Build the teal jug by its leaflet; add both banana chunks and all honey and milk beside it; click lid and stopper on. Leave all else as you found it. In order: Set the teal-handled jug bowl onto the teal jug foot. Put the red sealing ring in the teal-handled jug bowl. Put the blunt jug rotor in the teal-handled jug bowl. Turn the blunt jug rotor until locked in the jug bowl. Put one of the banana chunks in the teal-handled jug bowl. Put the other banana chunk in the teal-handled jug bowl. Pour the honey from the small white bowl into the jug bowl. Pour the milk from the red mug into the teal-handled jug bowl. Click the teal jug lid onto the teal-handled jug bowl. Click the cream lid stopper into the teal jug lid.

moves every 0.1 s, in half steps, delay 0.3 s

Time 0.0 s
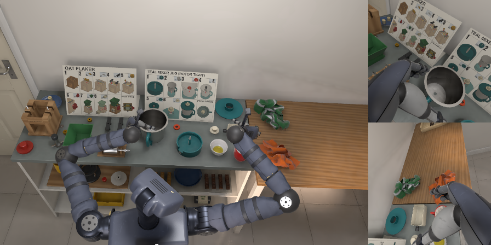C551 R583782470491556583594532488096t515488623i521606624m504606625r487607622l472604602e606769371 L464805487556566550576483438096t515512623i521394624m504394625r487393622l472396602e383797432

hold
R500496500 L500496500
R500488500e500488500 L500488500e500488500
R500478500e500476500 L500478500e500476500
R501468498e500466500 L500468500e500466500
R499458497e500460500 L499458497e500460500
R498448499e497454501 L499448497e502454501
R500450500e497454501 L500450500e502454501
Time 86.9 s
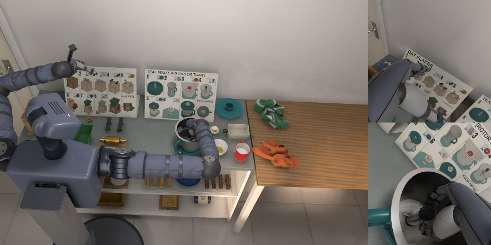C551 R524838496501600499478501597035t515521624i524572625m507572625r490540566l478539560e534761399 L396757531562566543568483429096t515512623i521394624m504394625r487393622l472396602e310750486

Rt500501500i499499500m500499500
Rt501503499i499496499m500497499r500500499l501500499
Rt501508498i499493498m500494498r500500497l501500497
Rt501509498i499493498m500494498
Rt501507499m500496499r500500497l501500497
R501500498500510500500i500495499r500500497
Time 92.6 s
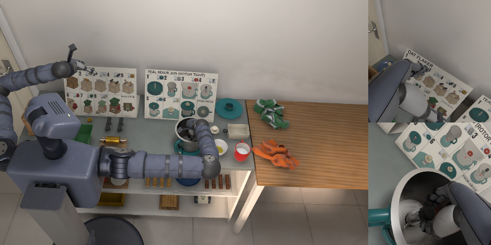C551 R524838496501600499478501597027t515526624i524568626m506568626r490540566l479540559e534761399 L396757531562566543568483429096t515512623i521394624m504394625r487393622l472396602e310750486

R499500497500546500500r500500497l501500498
R499498497500554500500r500500497l500500498
R499500497500560500500t502511498m499493498r500500497l500500498
R499500497500566500500
R500498500501570498500r499501498l500501498
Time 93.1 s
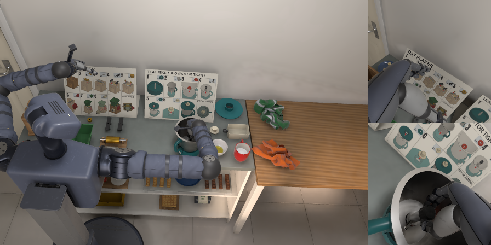C551 R524838496500600499490501600024t515528624i524567625m507567625r490540561l479540556e534760398 L396757531561566543568483429096t515512623i521394624m504394625r487393622l472396602e310750486

R500500500501578498500
R500500500501588498500t501509497m500495498l500501498
R500500500500594500500t501510497m500494498r500501499e497534565
R501500498500596500500t501511497l500501499
R501500498499596497500t501510498m500495499r500501499
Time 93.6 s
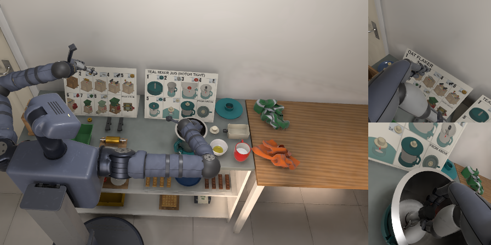C551 R523838496500600499550500587024t515528624i524567626m506567625r490540558l479540553e534763403 L396757531562566543568483429096t515512623i521394624m504394625r487393622l472396602e310750486

R501500498499598497500t501511497r500502499
R501500498500598500500t501510498i499494499m500496499
R501500498500592500500m500497499
R502500496498562499500t502509498i499495499
R502500496498524499500
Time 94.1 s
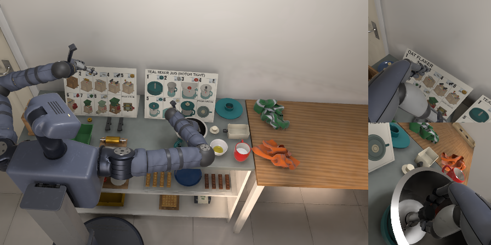C551 R523838496501600500600499505024t515527624i524566625m506566625r490542556l478542551e530774422 L396757531561566543568483429096t515512623i521394624m504394625r487393622l472396602e310750486

Rt502510498
Rt502511497i499494498
R501500498t501510498i499495499
Rt500504499i499498499m500499499
Rt500499500i500501500m500501500
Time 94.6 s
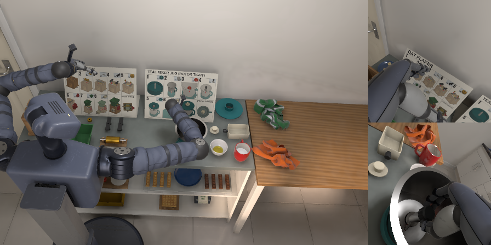C551 R523838496501600500591499459025t515526624i524566626m506566625r490543556l478542551e526779432 L396757531562566543568483429096t515512623i521394624m504394625r487393622l472396602e310750486

Rt500498500i500502500m500502500
Rt500497500i500503500m500503500
Rt500496500i500504500m500505500
Rt500495500i500506500m500505500r500500503l500499503
Rt500498500i500504500r500499504
R500498500500498500500r500498507l501498506
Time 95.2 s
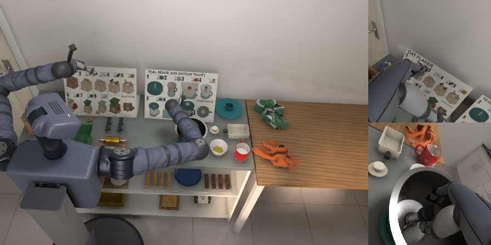C551 R524838496501600500591499459029t515523624i524568626m506568625r490543556l478542551e526779432 L396757531562566543568483429096t515512623i521394624m504394625r487393622l472396602e310750486

R500498500500466500500l500499503
R500500500500428500500r500501503l500500503
R499500497500408500500r500500502l500500502
R499500497500404500500
R499498497500404500500
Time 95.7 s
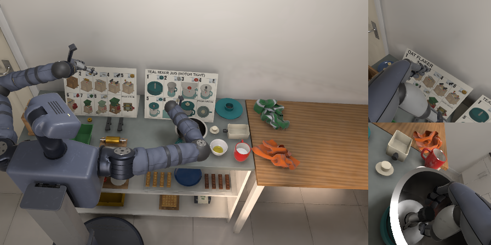C551 R524838496501600500597499477038t515520624i524574626m506573625r490541563l478540557e527778430 L396757531562566543568483429096t515512623i521394624m504394625r487393622l472396602e310750486

R498500499500404500500m501500500r500499501l501500501
R500500500499402502500
R500500500499404502500r500500501
R500498500502414501500l500499501
R501500498502426501500
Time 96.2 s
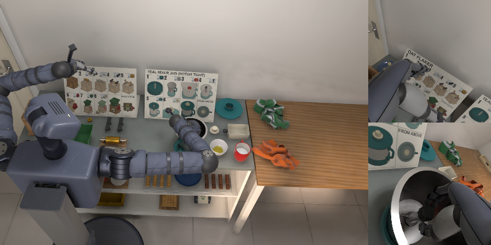C551 R524838496501600499583499556038t515520624i524574626m506573625r490541565l478540559e533768410 L396757531562566543568483429096t515512623i521394624m504394625r487393622l472396602e310750486

R500500500501432503500
R499498502501438503500
R502498501502444501500
R502498501500446500500
R502498501500456500500
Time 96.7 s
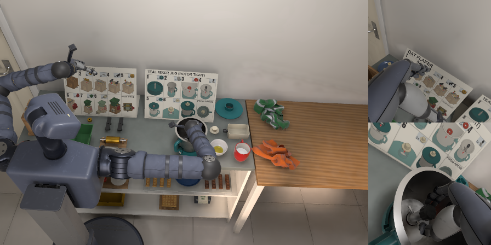C551 R523838496501600499513501599038t515520624i524574626m507573625r490540566l479539560e534760399 L396757531562566543568483429096t515512623i521394624m504394625r487393622l472396602e310750486

R499500502502476501500
R500500500
hold
Rt500505500i500494500m500495500
hold
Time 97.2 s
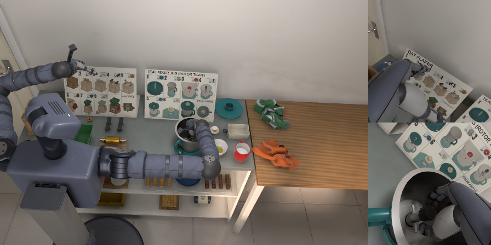C551 R524838496501600500477500597038t515520624i524574626m507573625r490540566l479539560e534761399 L396757531562566543568483429096t515512623i521394624m504394625r487393622l472396602e310750486

Ri500494500m500495500
Rt500504500i499495500m499500500
Ri499499500
Rt500499500i499498499m500499500
Rt500503499i500495499m500496499l500500499
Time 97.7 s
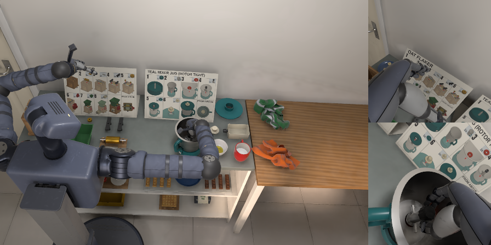C551 R524838496501600500476500597028t515525624i524568626m507569625r490540566l479539560e534761399 L396757531562566543568483429096t515512623i521394624m504394625r487393622l472396602e310750486

Rt500509498i499492498m500494498r500500497l501500497
Rt501512497i499491498m500493498
Rr500500497l501501497
R501500498500512500500t500507499i499494499m500497499r500500497l501500497
R499500497498534499500m500496499l500500498
R499500497498548499500r500500497l500500498
R501502498500554500500t502509498i499493498m500494498l500500498
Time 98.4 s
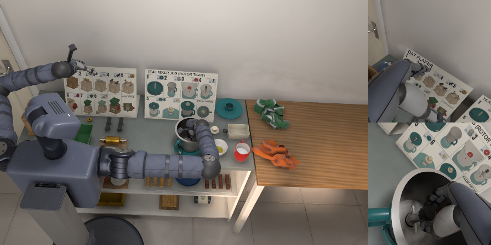C551 R524838496501600500476500597025t515527624i524566626m506567625r490540563l479539557e534761399 L396757531562566543568483429096t515512623i521394624m504394625r487393622l472396602e310750486

R501502498500560500500t503510498i499492498r499500497l500501498
R501502498500566500500t503511497l500501498
R501500498501570498500r500501498
R501500498501580498500t502510497l500501499
R500500500500590500500r500501499
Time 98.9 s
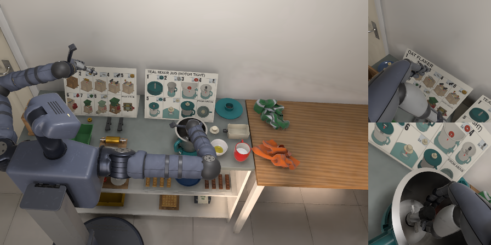C551 R523838496500600499520501598025t514527624i524566626m507568625r490540559l479539553e534760399 L396757531562566543568483429096t515512623i521394624m504394625r487393622l472396602e310750486

R500500500500596500500t501509498r499501499l500501499e495538569
R501500498501598498500t501511497r499501499l500501499
R501500498501598498500r500502499
R501500498498598499500t502510498i498493498m500496499
R501500498498596499500t502512498
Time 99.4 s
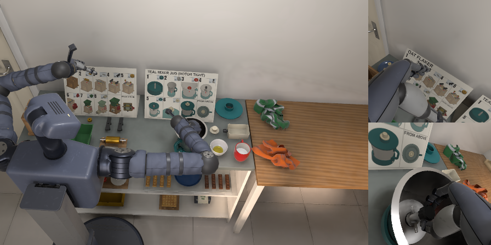C551 R523838496500600500584500554024t515527624i525566626m506567625r490541557l478541551e533768410 L396757531561566543568483429096t515512623i521394624m504394625r487393622l472396602e310750486

R501500498500588500500t501507498i499495498m500498499e474526565
R501500498500554500500t500503500i500499500m500499500
R499500497498518499500t500499500i500501500m500501500
Rt501498500i500503500m500502500
R501500498t501497500i500503500m500504500
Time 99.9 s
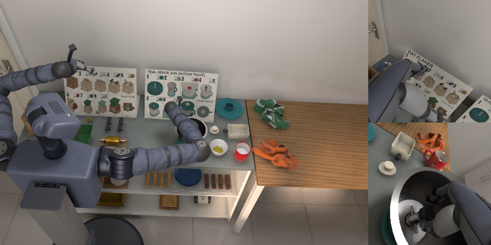C551 R524838496501600500594499466025t515526624i524566626m506567625r490543556l478542551e527778430 L396757531561566543568483429096t515512623i521394624m504394625r487393622l472396602e310750486

R501500498500500500500t500496500i500504500m500505500
Rt500496500i500506500r500499502l500498504
Rt500498500i499504500m500502500r500498506l500499503
Rm500501500r500498504l501498505
Rr500497504l501499503
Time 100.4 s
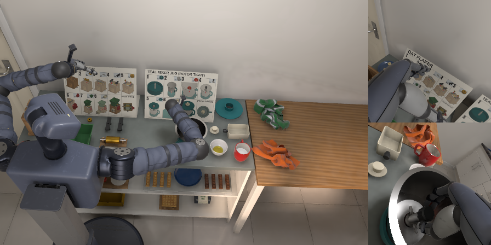C551 R524838496501600500591499458033t515522624i524570626m507571625r490543556l478542551e526778432 L396757531562566543568483429096t515512623i521394624m504394625r487393622l472396602e310750486

R500500500500492500500r500498504
R500500500500458500500l500500502
R500500500500424500500
R501498498500408500500r500501501l500500502
R501498498500404500500r500501501
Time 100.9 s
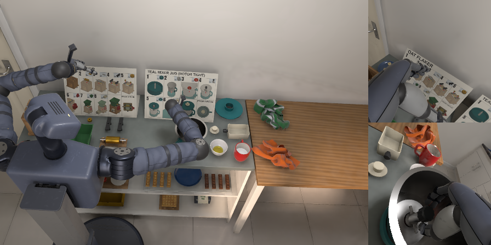C551 R524838496501600500591499459038t515520624i524574626m507573625r490540562l479539556e527778432 L396757531562566543568483429096t515512623i521394624m504394625r487393622l472396602e310750486

R498500499499402502500r500501501l500500502
R498500499499402502500r500500501
R500500500500404500500l501500501
R500498500502406501500
R498498499501416503500
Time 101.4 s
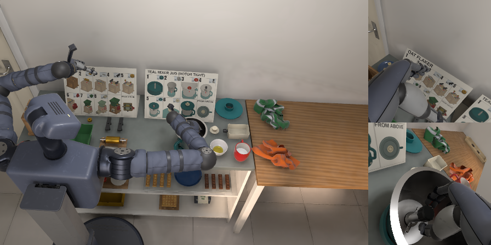C551 R524838496501600499590499543038t515520624i523574626m507573625r490540565l478539559e533770413 L396757531562566543568483429096t515512623i521394624m504394625r487393622l472396602e310750486

R500498500501428503500
R502498501501434503500
R502500501502438501500
R502500501502444501500
R502498501500446500500
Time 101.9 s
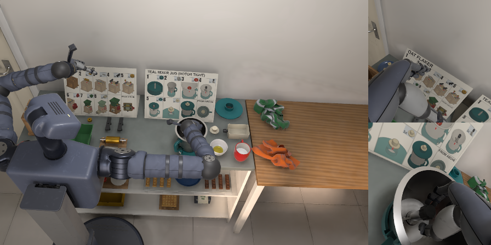C551 R523838495501600499529501596038t515520624i523574626m507573625r490540566l479539560e534761399 L396757531562566543568483429096t515512623i521394624m504394625r487393622l472396602e310750486

R502498501500458500500
R499498502
hold
Rt500501500i500498500
Rt500505500i500494500m500495500
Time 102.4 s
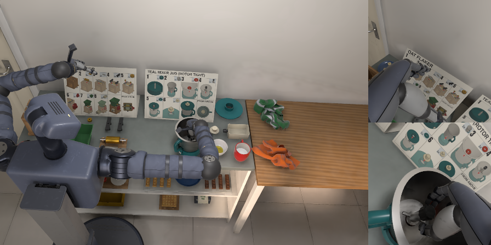C551 R524838496501600500481501598038t515520624i523574626m507573625r490540566l479539560e534761399 L396757531562566543568483429096t515512623i521394624m504394625r487393622l472396602e310750486

hold
Rt500505500i500494500m500495500
Rt500504500i500499500m499500500
Rt500504500m500501500
Rt500502499i500496499m500498499
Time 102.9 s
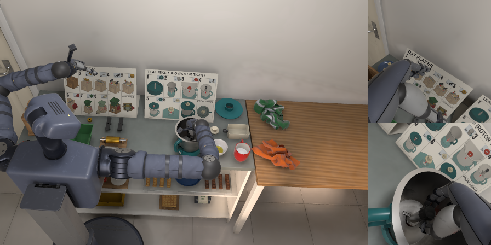C551 R524838496501600500477500597030t515524624i524569626m507570625r490540566l479539560e534761399 L396757531562566543568483429096t515512623i521394624m504394625r487393622l472396602e310750486

Rt500506498i499493498m500495498r500501498l500500498
Rt501511497i499490498m500492498r500500497
R501500498500514500500r500500497l501500497
R501500498500536500500i499492498r500500497
R499500497500550500500t501511497m499495498r500500497l501500497
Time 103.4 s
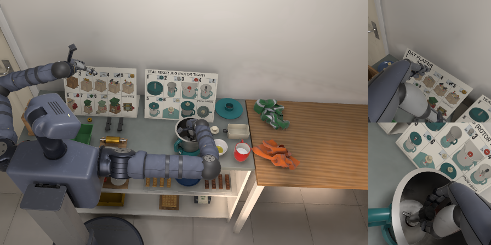C551 R524838496501600500477500597026t515527624i524567625m506568625r490540565l479539559e534761399 L396757531562566543568483429096t515512623i521394624m504394625r487393622l472396602e310750486

R499502497500556500500r500500497
R501502498500562500500r500500497l500500498
R501500498501566498500r500500497l500500498
R501500498501572498500
R501500498500582500500t502510498r499501498l500501498
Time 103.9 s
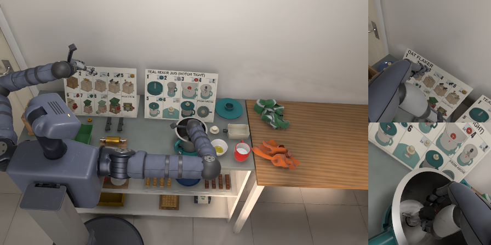C551 R523838496500600500517500599024t514528624i524566626m506568625r491540560l480539555e534760398 L396757531562566543568483429096t515512623i521394624m504394625r487393622l472396602e310750486

R503500499500592500500
R503500499500596500500e493538572
R501500498500598500500r500502499l500501499
R501500498498598499500
R501500498498598499500
